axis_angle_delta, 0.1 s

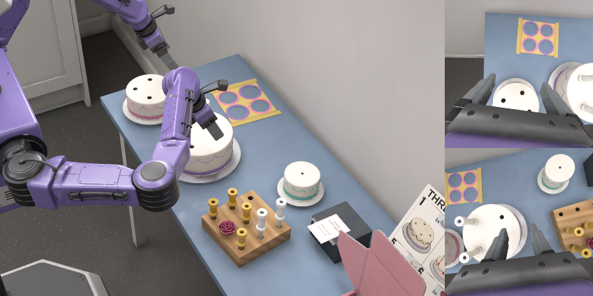R 580 -130 193, 43 2 -90, 3 -100 0, 46. L 609 238 184, 46 -7 -88, -15 -99 0, 94. Base. Camera -41 -1410 1474, 33 65 -69, 89 -45 1

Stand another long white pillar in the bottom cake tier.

right position: 1.7 -7.0 -0.6; rotation: -0.14 -0.01 -0.99 1.6
left position: 0.0 0.0 0.0
base: 0.0 0.0 0.0
